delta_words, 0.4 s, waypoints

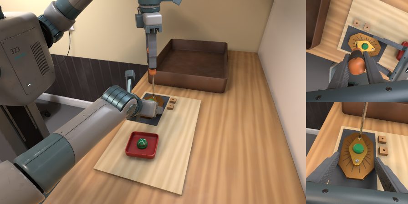R -28 427 561, 24 63 74, 95 0 -31, 88. L -12 268 622, 0 100 1, 19 1 -98, 32. Base. Camera 1256, -1 58 81, 100 2 0

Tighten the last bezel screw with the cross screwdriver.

R right 0 tipaway 0 close 10 L right 1 down 3 away 4 tipnear 1 cw 61 tipleft 1 close 32
